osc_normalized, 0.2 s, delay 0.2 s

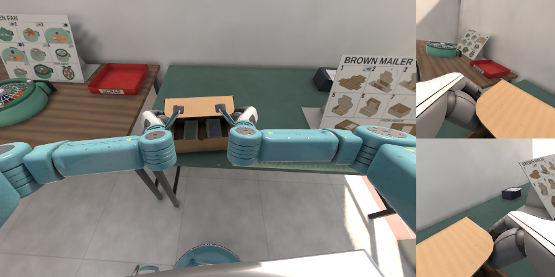R 548 -121 130, 73 35 -59, 44 -90 1, 1, tips 17 40 124, 23 58 127, 4 53 125. L 554 90 132, 71 -39 -59, -49 -87 -1, 1, tips 16 -40 123, 22 -59 126, 4 -54 124. Base. Camera 164 -7 513, 60 -6 -80, -9 -100 0

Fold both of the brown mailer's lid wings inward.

[-0.003, 0.001, -0.013, 0.003, -0.010, -0.005, 0.99, 0.000, 0.000, 0.000, 0.000, 0.000, 0.000, 0.000, 0.000, 0.000, -0.007, 0.005, -0.007, -0.003, -0.015, -0.006, 1.00, 0.000, 0.000, 0.000, 0.000, 0.000, 0.000, 0.000, 0.000, 0.000, 0.000, 0.000, 0.000]
